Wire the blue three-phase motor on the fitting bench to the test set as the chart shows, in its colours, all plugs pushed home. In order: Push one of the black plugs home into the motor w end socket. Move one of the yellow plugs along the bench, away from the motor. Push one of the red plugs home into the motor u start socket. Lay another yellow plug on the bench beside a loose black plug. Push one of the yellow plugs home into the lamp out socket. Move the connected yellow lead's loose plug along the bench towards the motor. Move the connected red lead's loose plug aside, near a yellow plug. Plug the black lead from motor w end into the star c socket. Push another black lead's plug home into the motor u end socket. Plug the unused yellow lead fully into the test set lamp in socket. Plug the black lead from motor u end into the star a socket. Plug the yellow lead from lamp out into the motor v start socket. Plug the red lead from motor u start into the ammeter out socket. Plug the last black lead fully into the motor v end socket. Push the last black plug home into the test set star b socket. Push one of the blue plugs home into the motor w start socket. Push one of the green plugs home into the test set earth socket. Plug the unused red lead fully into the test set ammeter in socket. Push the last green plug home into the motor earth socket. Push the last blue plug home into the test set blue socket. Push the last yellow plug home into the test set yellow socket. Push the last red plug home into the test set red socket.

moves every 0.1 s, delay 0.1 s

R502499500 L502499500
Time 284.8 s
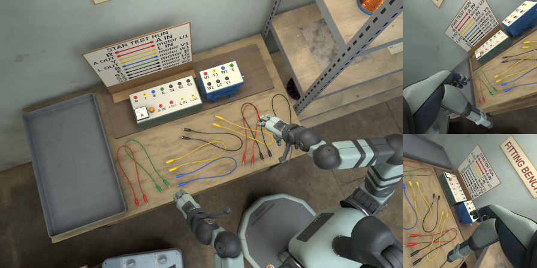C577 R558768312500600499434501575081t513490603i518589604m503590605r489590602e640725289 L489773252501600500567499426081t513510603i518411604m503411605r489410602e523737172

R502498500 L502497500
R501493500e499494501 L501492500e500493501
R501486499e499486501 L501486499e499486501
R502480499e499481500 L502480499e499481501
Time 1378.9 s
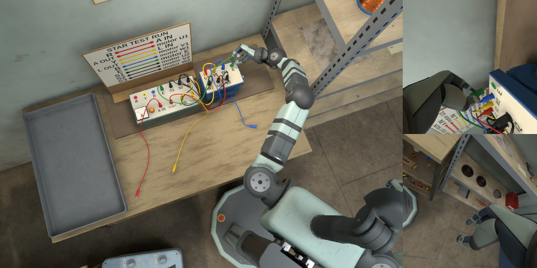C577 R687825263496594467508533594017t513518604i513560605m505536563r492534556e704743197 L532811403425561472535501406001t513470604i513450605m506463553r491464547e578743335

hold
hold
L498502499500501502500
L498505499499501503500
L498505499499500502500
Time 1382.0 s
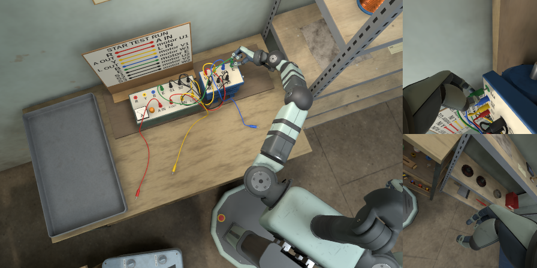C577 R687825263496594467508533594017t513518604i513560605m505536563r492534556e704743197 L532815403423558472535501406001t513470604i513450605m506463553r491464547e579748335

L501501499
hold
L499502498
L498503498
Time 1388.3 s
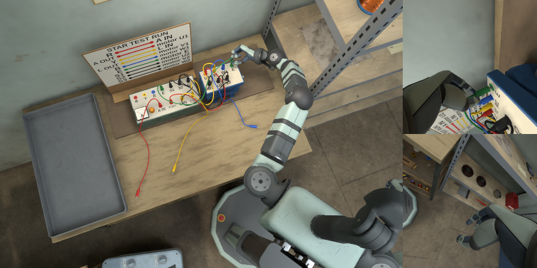C577 R687825263496594467508533594017t513518604i513560605m505536563r492534556e704743197 L531813404423558472535501406000t512470604i513451605m505463562r491466555e579746335

Lt500498500i500505500
Lt501497499i501504499
Lt501490497i502510496m500500497r500500498
Lt501489497i502510496
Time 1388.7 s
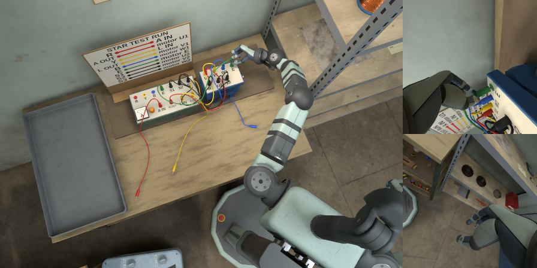C577 R687825263496594467508533594017t513518604i513560605m505536563r492534556e704743197 L531812404423558472535501406000t512470605i514454606m505463562r491466555e579746335

Lr500500498
Lm500500497r500500498
Lt501492498i501508498r500500498
Lm500500497r500500498
Lr500500498
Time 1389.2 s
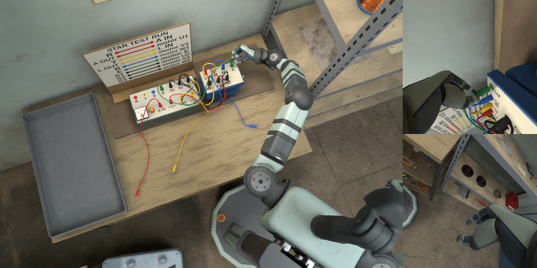C577 R687825263496594467508533594017t513518604i513560605m505536563r492534556e704743197 L531812404423558472535501406000t512468605i514453606m505463558r491466552e579746335

L499500499t501490497i501510496m500500498r500500498
Lt501488496i502513495m500500498r500499498
L500501499t502489496i502511496m500500498r500499498
L501502499t501492497i501509497
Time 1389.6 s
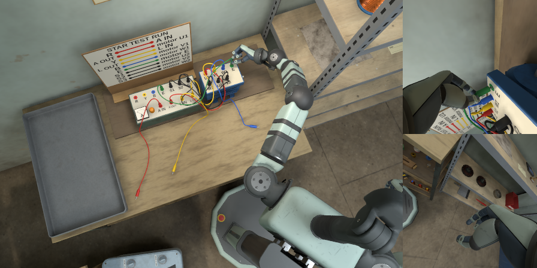C577 R687825263496594467508533594017t513518604i513560605m505536563r492534556e704743197 L532812404423558472535501406000t512468605i513454606m505463555r491465549e579746335

L500504498t502491497r500499499
L499506498t502490497i502511496
L499509497t502488496i502513495r500499499
L499511497t502487496i502514495m500499499
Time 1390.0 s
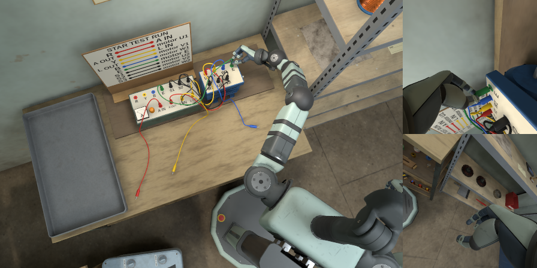C577 R687825263496594467508533594017t513518604i513560605m505536563r492534556e704743197 L532813404423558473535502406000t511468605i513453606m505463554r491464548e579747335

L499511497t503486495i503516494
L499511497t503485494i503518493
hold
L500508497
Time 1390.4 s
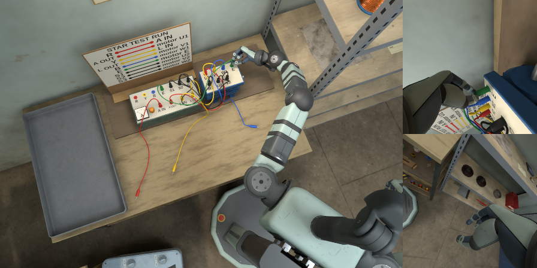C577 R687825263496594467508533594017t513518604i513560605m505536563r492534556e704743197 L532814403423558473535503406000t512466604i516452607m505462553r491464547e579749335

L500509497
hold
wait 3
L500504498
L499499499t502486495
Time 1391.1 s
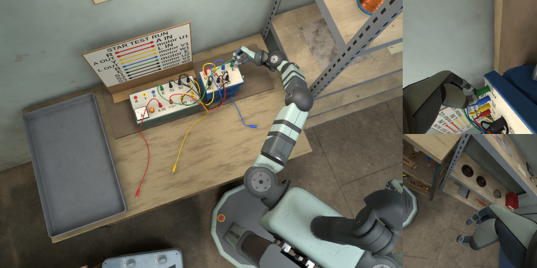C577 R687825263496594467508533594017t513518604i513560605m505536563r492534556e704743197 L532814403423558473535503406000t512466604i517452607m505462553r491464547e579749335

L499499499t501492497i499514495m500501502r500501501
Lt499502499i497501498m500502506r500502505
Lt499509500i496492499m500500506r500501505
Lt499510500i497490499m500500505r500501505
